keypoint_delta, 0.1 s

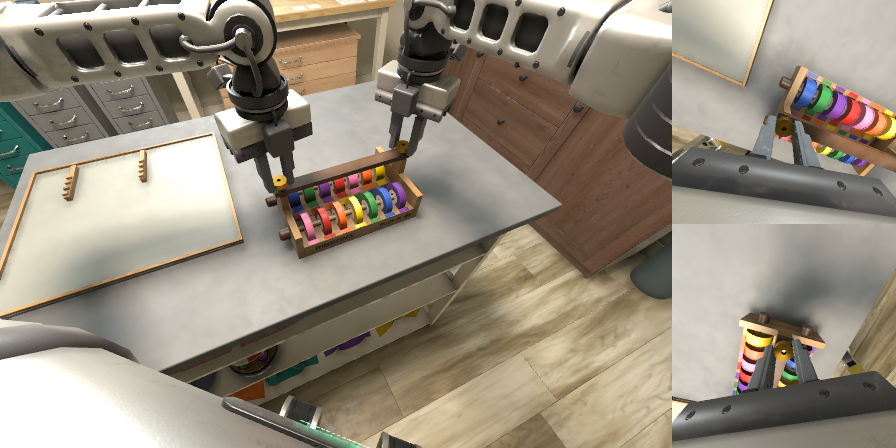R 120 306 421, 0 100 0, 81 0 -59, 25. L -90 306 328, 0 100 0, 82 0 57, 23. Base. Head 18 52. Camera 427, 0 79 62, 100 0 0

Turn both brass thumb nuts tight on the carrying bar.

R500500500521500505479500495 L500500500497500479502500520 B500500500 E500500
